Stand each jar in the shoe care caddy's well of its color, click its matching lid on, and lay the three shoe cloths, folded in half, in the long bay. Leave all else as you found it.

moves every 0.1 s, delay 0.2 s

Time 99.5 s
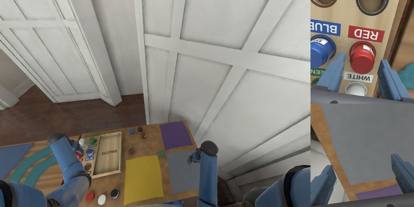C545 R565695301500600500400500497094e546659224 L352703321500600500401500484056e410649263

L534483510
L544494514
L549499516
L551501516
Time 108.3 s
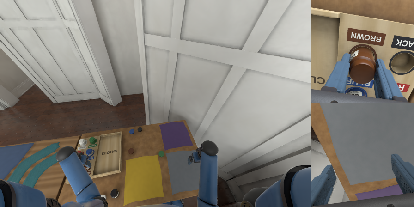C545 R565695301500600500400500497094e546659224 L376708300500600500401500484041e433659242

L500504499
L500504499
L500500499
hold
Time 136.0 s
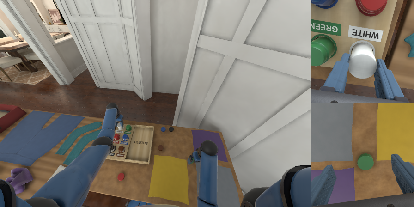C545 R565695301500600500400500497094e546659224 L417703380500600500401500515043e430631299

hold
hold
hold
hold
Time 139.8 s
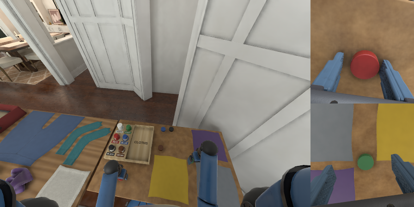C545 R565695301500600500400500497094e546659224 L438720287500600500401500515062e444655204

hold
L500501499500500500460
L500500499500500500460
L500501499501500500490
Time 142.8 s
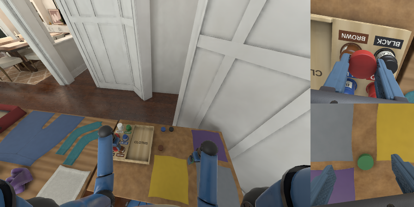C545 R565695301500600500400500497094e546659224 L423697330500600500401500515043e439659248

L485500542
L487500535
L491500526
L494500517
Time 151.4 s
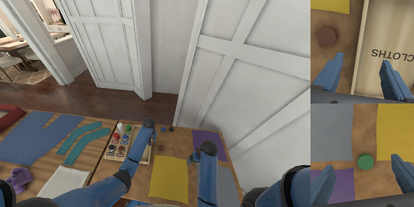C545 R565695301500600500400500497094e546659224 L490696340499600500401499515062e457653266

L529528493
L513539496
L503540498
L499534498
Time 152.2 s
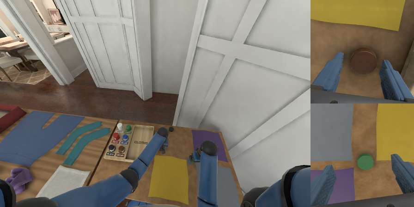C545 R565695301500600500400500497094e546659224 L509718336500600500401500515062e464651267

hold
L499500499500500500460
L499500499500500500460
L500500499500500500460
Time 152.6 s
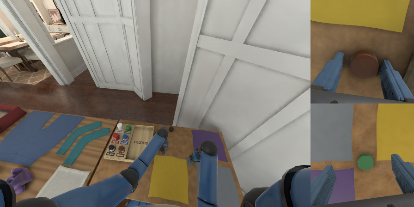C545 R565695301500600500400500497094e546659224 L509720336500600500401500515062e464651267

hold
L500500498500500500460
L500500498500500500490
L500500498500500500490
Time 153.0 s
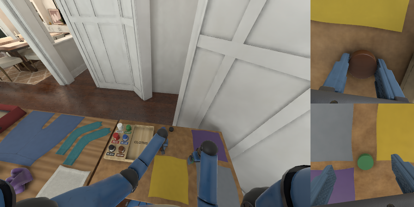C545 R565695301500600500400500497094e546659224 L509720336500600500401500515044e464651267

L500500499500500500490
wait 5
L500493498
L500485498
L500476498
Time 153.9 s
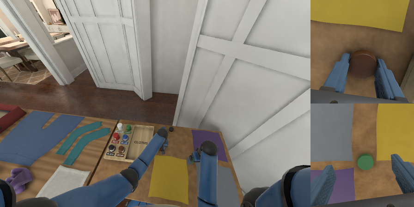C545 R565695301500600500400500497094e546659224 L509720336500600500401500515043e464650267

L498469498
L493463498
L486461498
L472471497
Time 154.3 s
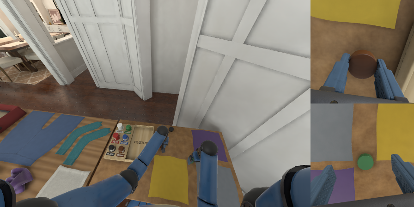C545 R565695301500600500400500497094e546659224 L509712336500600500401500515043e464651266

L459485496
L452495494
L451499494
L451501495
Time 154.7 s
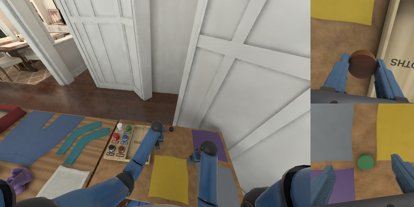C545 R565695301500600500400500497094e546659224 L499698335500600500401500515043e458653263

L452501495
L452501495
L452501495
L451501494
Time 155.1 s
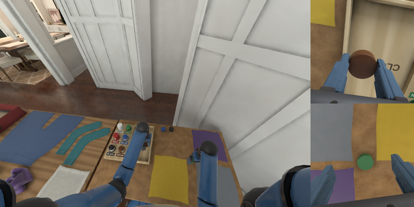C545 R565695301500600500400500497094e546659224 L478697334500600500401500515043e450657257

L451500494
L452500495
L454501495
L459501496
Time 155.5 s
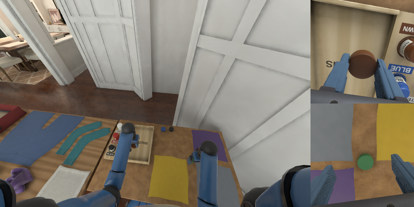C545 R565695301500600500400500497094e546659224 L454697332500600500401500515043e444658252

L465500496
L473500497
L482501498
L491501498501500500500
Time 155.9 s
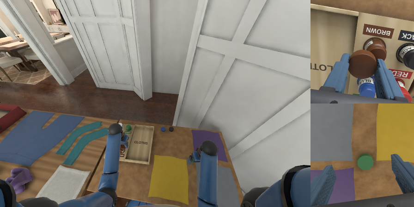C545 R565695301500600500400500497094e546659224 L435697330500600500401500515043e440659250

hold
L500500499
hold
hold
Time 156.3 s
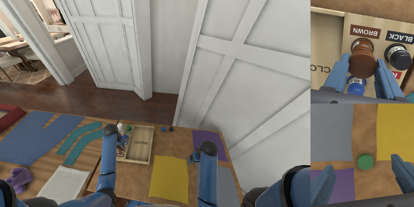C545 R565695301500600500400500497094e546659224 L430697330500600500401500515043e440659250

hold
L501501499
L501503499
L500505499
L500506498
L500506498
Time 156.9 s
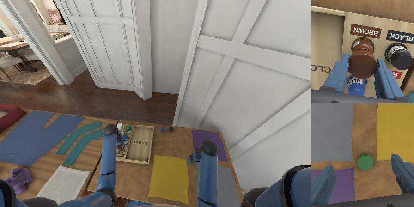C545 R565695301500600500400500497094e546659224 L431697330500600500401500515043e440659250

L500506499
L500506499
L500506498
L500506498
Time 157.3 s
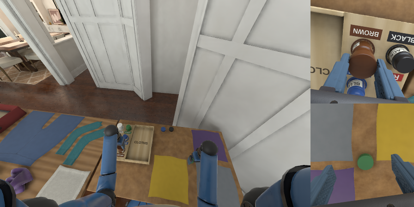C545 R565695301500600500400500497094e546659224 L431700330500600500401500515043e440659249

L500506499
L500506499
L500506499
L500506499
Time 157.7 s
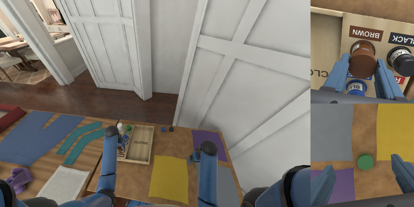C545 R565695301500600500400500497094e546659224 L430702330500600500401500515043e440659249

L500506499
L500500499
hold
hold
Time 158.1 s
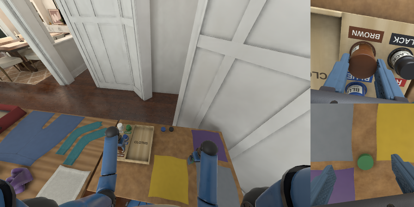C545 R565695301500600500400500497094e546659224 L430704330500600500401500515043e440659249

R500500499
hold
hold
hold
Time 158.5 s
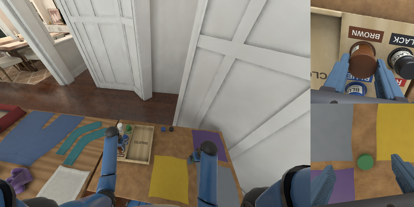C545 R565694301500600500400500497094e546659224 L430704330500600500401500515043e440659248

L500502499
L500504499
L501506499500500500500
L501508499
L500509499
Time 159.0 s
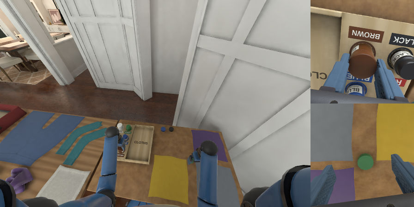C545 R565694301500600500400500497094e546659224 L430704330500600500401500515043e440659249

L500511499
L500513499
L500515499
hold
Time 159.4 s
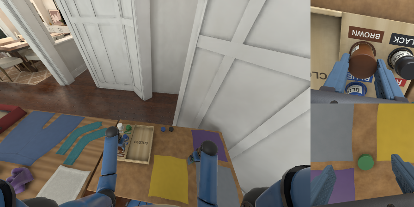C545 R565695302500600500400500497094e546659225 L430704331500600500401500515043e439659250

L500515499
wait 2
L500510499
L500505499
L501501499
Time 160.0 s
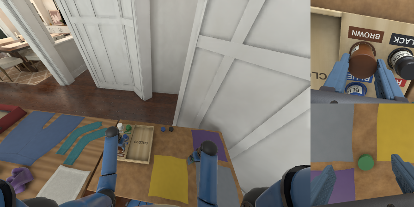C545 R565695302500600500400500497094e545659225 L430704331500600501401499515043e439659250

L501497499
L501496499
L500495498
hold
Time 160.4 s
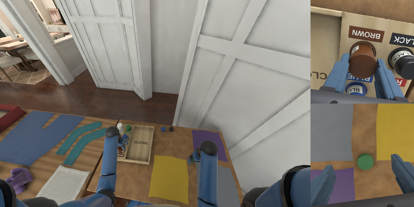C545 R565694301500600500400500497094e546659224 L431704330500600500401500515043e440659248

hold
hold
hold
hold
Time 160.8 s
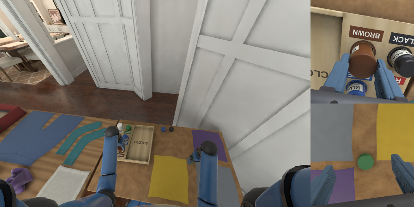C545 R565694301500600500400500497094e546659224 L431703330500600500401500515043e440659249

L500502499
L500504499
L500504498
L500504498500500500515
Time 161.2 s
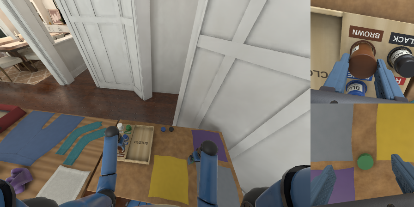C545 R565694301500600500400500497094e546659224 L431703330500600500401500515043e440659249

hold
hold
hold
hold
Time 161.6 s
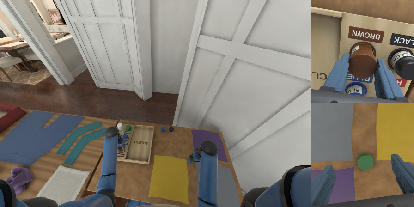C545 R565694301500600500400500497094e546659224 L431704330500600500401500515043e440659249

hold
hold
hold
L501493499
L504485498
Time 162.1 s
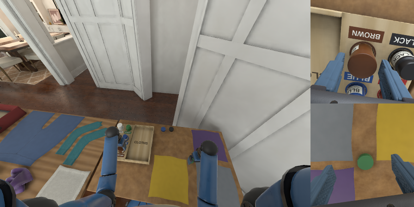C545 R565694301500600500400500497094e546659224 L431704330500600500401500515058e440659248

L516483496
L529485494500499500500
L539492492500498500500
L544498491500497500500
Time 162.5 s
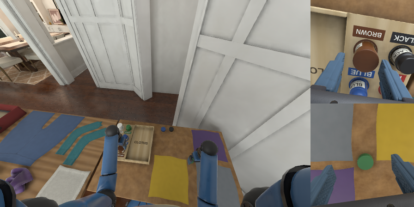C545 R565694301500600500400500497094e546659224 L434699329500600500401500515058e440659249

L546501491500497500500
L546502491500497500500
L546503492500497499500
L547503492500497499500
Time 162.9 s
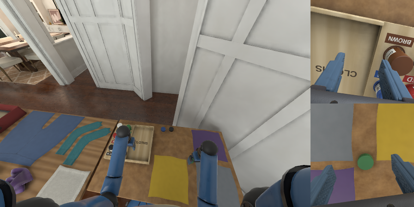C545 R565694301500600500400500497094e546659224 L452697326499600500401499511058e443659246

L547505494500497500500
L546507497500497500500
L543509499500497499500
L540510500500497499500
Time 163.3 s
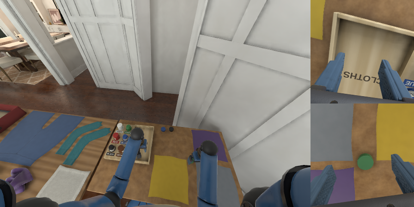C545 R565694301500600500400500497094e546659224 L473698323499600500400499506058e446659247

L531508501500498499500
L520505500500499499500
L510503499
hold
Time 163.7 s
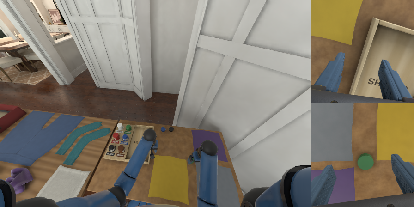C545 R565694301500600500400500497094e546659224 L489702323499600500400499502058e451658251

hold
L500500499
B500500499
B500496492
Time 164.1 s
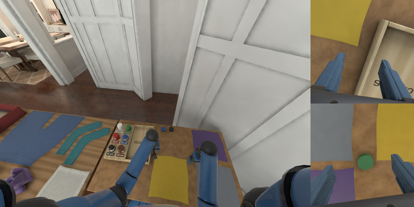C545 R565694301500600500400500497094e546659224 L492702323500600500400500502058e452657252

B500490478
B501482462
B501476448
B500472439
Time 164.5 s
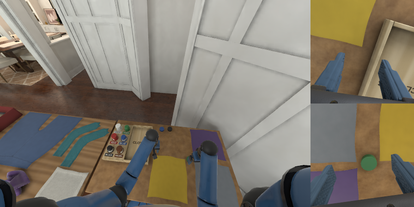C545 R566694301500600500400500497094e548659224 L493702323501600500400501502058e454657252

B499469433
B500469431
B500471434
B500474441
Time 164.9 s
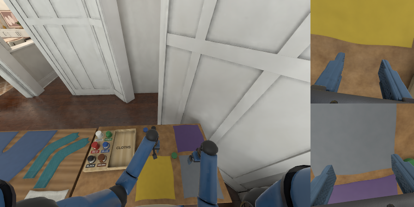C545 R565695301500600500400500497094e548659222 L492702323500600500400500502058e455657253

B500478451
B500484463
B500491478
hold
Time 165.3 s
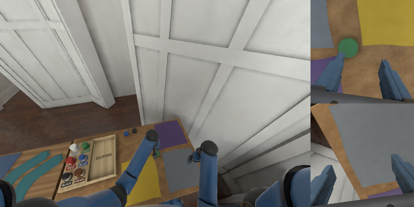C545 R565695301500600500400500497094e545659224 L492702323500600500400500502058e452657252

hold
hold
hold
hold
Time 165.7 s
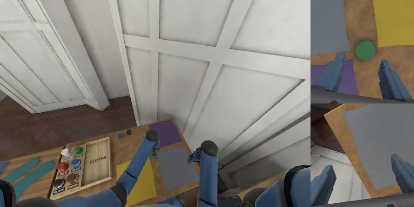C545 R565694301500600500400500497094e546659224 L492702323500600500400500502058e452657252

hold
hold
hold
hold
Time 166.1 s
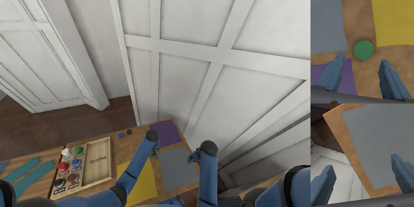C545 R565694301500600500400500497094e546659224 L492702323500600500400500502058e452657252

hold
L499507499500500500496
L499514499
L498520499
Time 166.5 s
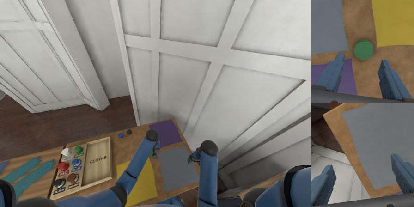C545 R565694301500600500400500497094e546659224 L492702323500600500400500502058e453657252

L497523499500501500500
L497524499
L498524499
L500521499
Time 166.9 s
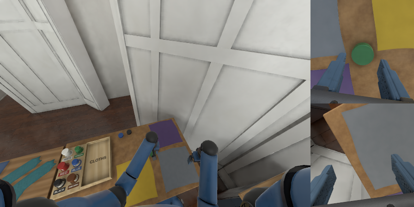C545 R565694301500600500400500497094e546659224 L491709323500600500400500502054e451658251

L500516499
L500509499
hold
hold
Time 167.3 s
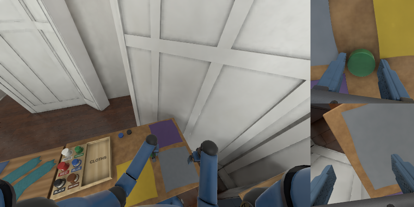C545 R565694301500600500400500497094e546659224 L491719324500600499400500503054e451658251

L500500499500500500460
L500500499500500500460
L500500499500500500460
hold
L500500498501500500460
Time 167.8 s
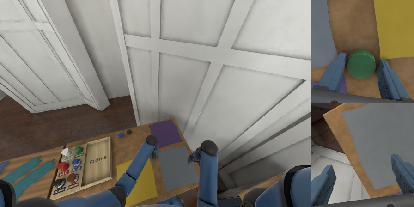C545 R565694301500600500400500497094e546659224 L491720324500600500400500503054e451658251

L500500498501500500490
L500501499500501500490
L500501499500500500490
L500500499500500500500
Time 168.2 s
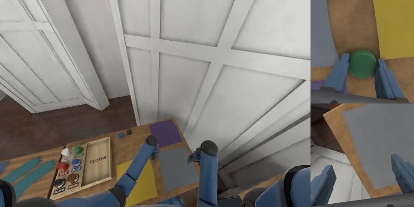C545 R565694301500600500400500497094e546659224 L491720323500600500400500503044e451658251

hold
hold
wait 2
L500495499
L500489499
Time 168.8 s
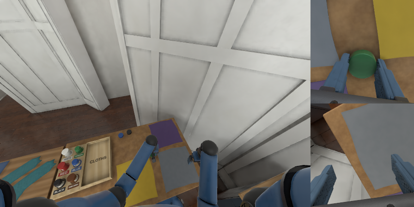C545 R565694301500600500400500497094e546659224 L491720324500600500400500503044e451658251

L500483499
L500478499
L499472499
L496468499
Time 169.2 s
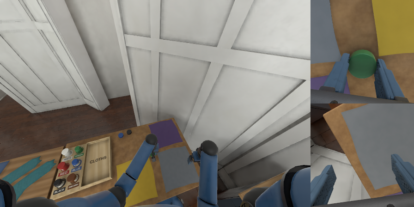C545 R565694301500600500400500497094e546659224 L491715324500600500400500503044e451658251

L485468499500499500500
L473472500500498500500
L461484500500497500500
L453494501500497501500
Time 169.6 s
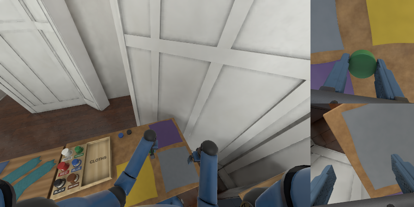C545 R565694301500600500400500497094e546659224 L488701324501600500400501503044e451658251

L450500501500497501500
L450501501500496501500
L450501501500496501500
L450501501500497501500
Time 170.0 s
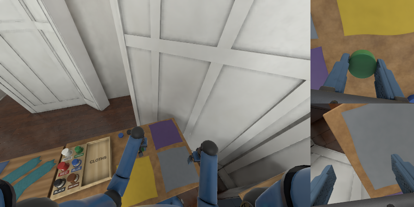C545 R565694301500600500400500497094e546659224 L469697325501600500400501498044e446659248

L450501501500497500500
L450501501500496500500
L450501501500496501500
L450501501500496501500
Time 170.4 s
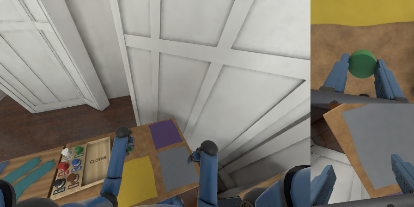C545 R565694301500600500400500497094e546659224 L449697326501600500400501493044e442659246

L450501501500497501500
L450500502500497501500
L450500502500496501500
L449501501501496501500
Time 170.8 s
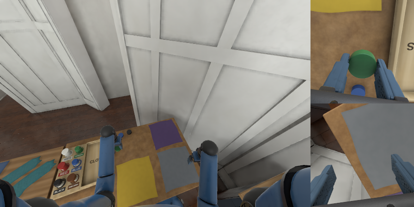C545 R565694301500600500400500497094e546659224 L425697327501600500401501487044e439659248

L449501501501496501500
L450500502500497501500
L450500501500497500500
L450500501500496500500
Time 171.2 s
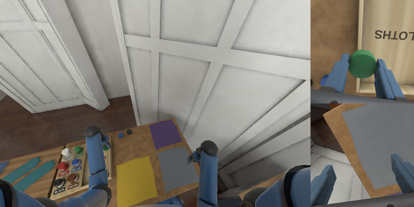C545 R565694301500600500400500497094e546659224 L405697328501600500402501482044e433657254

L450500501500496501500
L451500501500497501500
L452500501500497501500
L454500501
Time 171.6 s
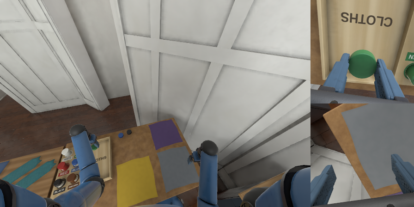C545 R565694301500600500400500497094e546659224 L380697329501600500403501476044e423654261

L459500501
L465500500
L471500500501499500500
L476499500
